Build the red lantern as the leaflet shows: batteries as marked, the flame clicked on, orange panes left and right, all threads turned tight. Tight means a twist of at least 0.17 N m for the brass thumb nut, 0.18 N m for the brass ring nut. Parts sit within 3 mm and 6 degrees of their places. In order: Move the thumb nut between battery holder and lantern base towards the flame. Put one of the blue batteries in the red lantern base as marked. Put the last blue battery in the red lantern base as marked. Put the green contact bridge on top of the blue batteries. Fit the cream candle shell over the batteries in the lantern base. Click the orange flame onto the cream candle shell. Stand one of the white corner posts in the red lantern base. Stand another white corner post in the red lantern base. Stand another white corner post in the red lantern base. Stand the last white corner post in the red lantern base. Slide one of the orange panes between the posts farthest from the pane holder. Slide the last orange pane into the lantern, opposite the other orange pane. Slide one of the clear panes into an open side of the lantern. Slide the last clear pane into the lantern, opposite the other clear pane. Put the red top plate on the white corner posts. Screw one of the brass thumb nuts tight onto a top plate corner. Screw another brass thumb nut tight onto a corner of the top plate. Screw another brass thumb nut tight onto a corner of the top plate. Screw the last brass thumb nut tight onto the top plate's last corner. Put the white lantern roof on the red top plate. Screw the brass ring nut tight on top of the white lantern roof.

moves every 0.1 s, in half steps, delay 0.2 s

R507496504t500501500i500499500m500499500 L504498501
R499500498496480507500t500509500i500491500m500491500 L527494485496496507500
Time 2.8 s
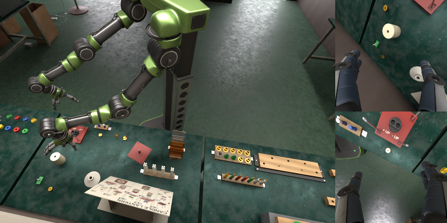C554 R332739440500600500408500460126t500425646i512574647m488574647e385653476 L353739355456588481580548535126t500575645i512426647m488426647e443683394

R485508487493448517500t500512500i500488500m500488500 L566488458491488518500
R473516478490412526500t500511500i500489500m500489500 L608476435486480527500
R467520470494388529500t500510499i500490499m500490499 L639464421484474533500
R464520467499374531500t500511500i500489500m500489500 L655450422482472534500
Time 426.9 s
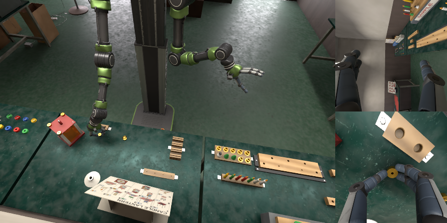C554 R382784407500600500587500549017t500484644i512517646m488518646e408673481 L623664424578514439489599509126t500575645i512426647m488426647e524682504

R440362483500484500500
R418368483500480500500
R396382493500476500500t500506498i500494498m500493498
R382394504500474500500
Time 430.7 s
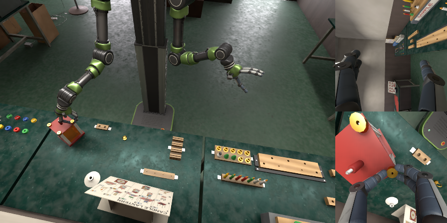C554 R347745410501600501590499543016t500483644i512516646m488517646e401678494 L623664424578514439489599509126t500575645i512426647m488426647e524682504

R499498504501630502500
R499498504501630502500
R499498504501632502500
R499498502502632501500
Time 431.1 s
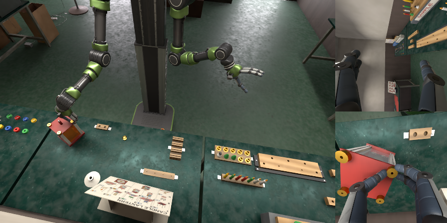C554 R347745411501600499597499475016t500483644i512516646m488517646e398674485 L623664424578514439489599509126t500575645i512426647m488426647e524682504

R499498502502630501500
R501496502502630499500
R501496502502630499500i500496499m500495498
R501496502502630499500
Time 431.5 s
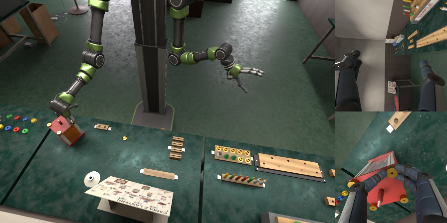C554 R348746411500600499557499418016t500483644i512516646m488516646e392666473 L623664425578514439489599509126t500575645i512426647m488426647e524682504

R501496502502630499500
R501496502501630498500
R501496502501632498500
R501498502501632498500
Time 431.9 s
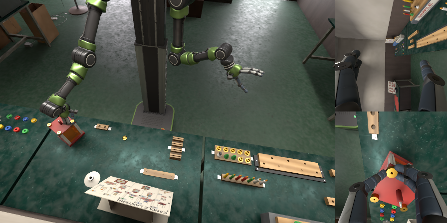C554 R348746411499600500491500400016t500483645i512516646m488516646e384658465 L623664424578514439489599509126t500575645i512426647m488426647e524682504

R499496502501632498500
R500496500499630498500
R500498500499630498500
R500498500498630499500
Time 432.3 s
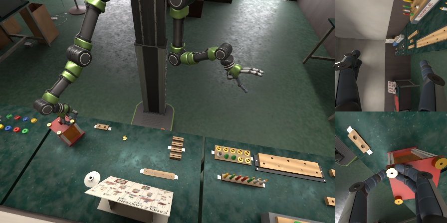C554 R348745411499600500429499430016t500483645i512516646m488516646e379656466 L623664424578514439489599509126t500575645i512426647m488426647e524682504

R500498500498632499500
R500498500498632499500
R500496500497632497500
R498496499497630497500
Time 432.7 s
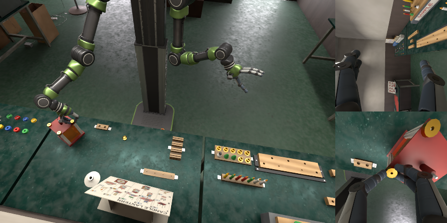C554 R348746410499600501400499492016t500483645i512516646m488516646e380663475 L623664425578514439489599509126t500575645i512426647m488426647e524682504

R498496499496630499500
R498498499498630499500
R498498501498632501500
R498498501496624501500
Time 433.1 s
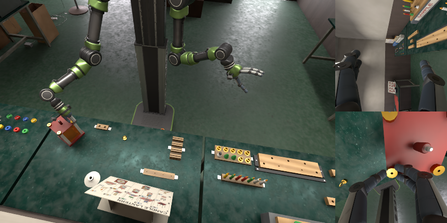C554 R348745410500600501414499552016t500483645i512516646m488516646e386671486 L623664424578514439489599509126t500575645i512426647m488426647e524682504

R498498501496592501500
hold
Rt500508497i500497499m500496499
hold
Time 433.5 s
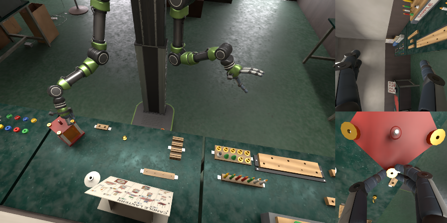C554 R348745410500600501472499596016t500483645i512516646m488516646e394677495 L623664424578514439489599509126t500575645i512426647m488426647e524682504

hold
hold
Rt500506498i500497499m500496499
R499498504500492500500t500502500i500499500m500499500
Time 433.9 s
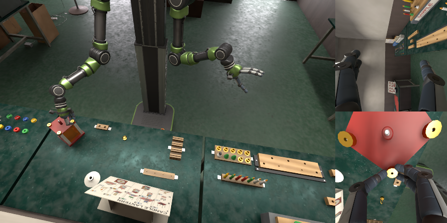C554 R348745410500600500482500598016t500483644i512516646m488517646e395677496 L623664424578514439489599509126t500575645i512426647m488426647e524682504

R499496504500456500500t500499500i500501500m500501500
R501494504500414500500t500498500i500502500m500502500
R501494504500380500500t500497500i500504500m500504500
R501496502500362500500
R501496502499356498500t500499499
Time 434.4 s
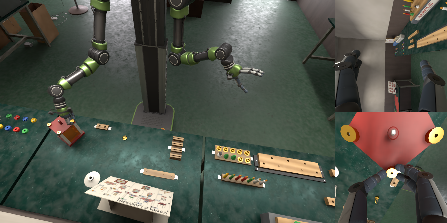C554 R348745410499600501464499593019t500481645i512517646m488518646e393676494 L623664424578514439489599509126t500575645i512426647m488426647e524682504

R501496502499354498500
R501496502501352496500
R503496503501352496500
R503494503503352497500t500501500
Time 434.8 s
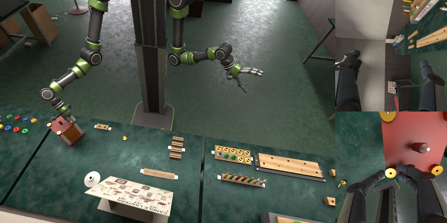C554 R348745410498600500410498543025t500478645i512521646m488521646e385670484 L623664424578514439489599509126t500575645i512426647m488426647e524682504

R503494503502354499500t500502500
R501494502502354499500
R503494503502354499500
R501494502502352499500
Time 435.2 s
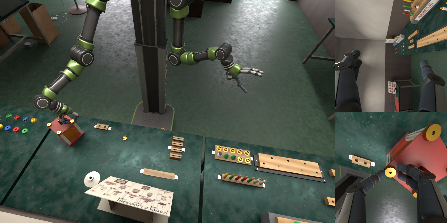C554 R348745410499600499403499474026t500478644i512521646m488521646e379660471 L623664424578514439489599509126t500575645i512426647m488426647e524682504

R501496504502352501500
R501496502502352501500
R501498502502352501500
R501498502502354501500
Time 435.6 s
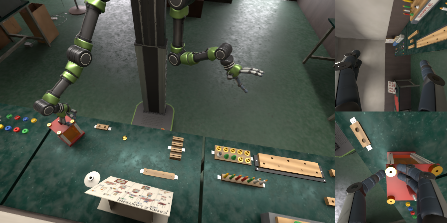C554 R347745410500600499460499408025t500479644i512521646m488521646e381656464 L623664424578514439489599509126t500575645i512426647m488426647e524682504

R499498504501354502500
R499498504501352502500
R499498504501352502500
R501498502501352502500t500499500i500501500
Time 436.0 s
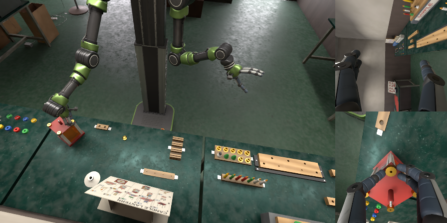C554 R348745410501600499538499407024t500479644i512521646m488521646e389663469 L623664424578514439489599509126t500575645i512426647m488426647e524682504

R499498502499352502500t500498501m500501500
R499500502499352504500
R499500502497352503500t500498501i500501500
R499500502498352501500
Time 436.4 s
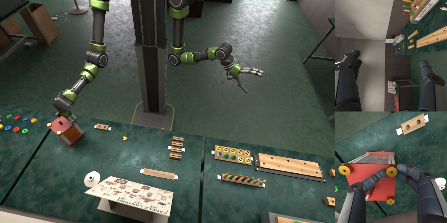C554 R348745410502600500589499454025t500479644i512521646m488521646e397672481 L623664424578514439489599509126t500575645i512426647m488426647e524682504

R500498500496360501500t500499500
R499500498495398503500
R499504498495442503500
R498506499
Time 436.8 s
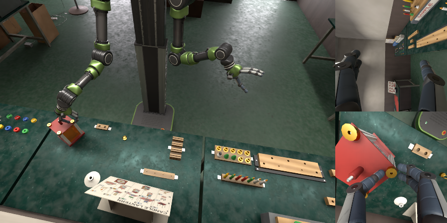C554 R348745411501600502591498541028t500477645i512522646m488522646e400677494 L623664424578514439489599509126t500575645i512426647m488426647e524682504

hold
hold
hold
hold
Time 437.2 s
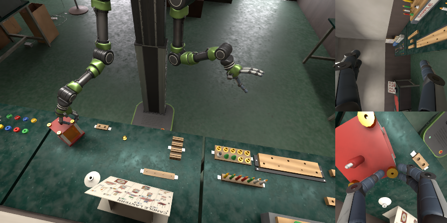C554 R347746410500600501578500563028t500477645i512522646m488522646e401678497 L623664424578514439489599509126t500575645i512426647m488426647e524682504

R499496502t500505500i500496500m500496500
R499494502
Ri500496500m500496500
R499494502498508499500t500505500i500496500m500496500
R499496504498540499500t500505500i500496500m500498500
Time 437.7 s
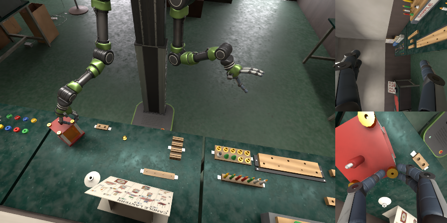C554 R347746410500600500578500563023t500480645i512520646m488520646e401678497 L623664424578514439489599509126t500575645i512426647m488426647e524682504

R499496504500576500500i500496500m500501500
R499498504500606500500t500502499i500499500m500498499
R497498503500620500500t500505498i500498499m500495499
R499498504499626502500t500508496i500496498m500493498
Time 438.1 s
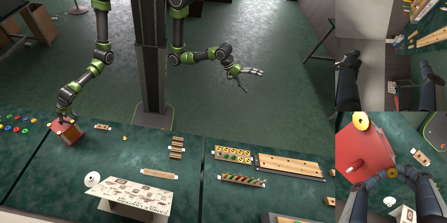C554 R347745410501600500587500549018t500483646i512517647m488519647e401678496 L623664424578514439489599509126t500575645i512426647m488426647e524682504

R499496504501628502500t500507497m500495498
R499496504501630502500i500495498m500494498
R499496504502630501500t500507497
R499496504502628501500t500508497i500494498m500493498
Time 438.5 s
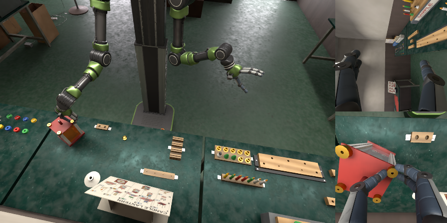C554 R347746411501600499599499485016t500484645i512517646m488518646e398674486 L623664424578514439489599509126t500575645i512426647m488426647e524682504

R499496504502628501500
R499496502502628501500
R499496502500630500500
R501496502500630500500
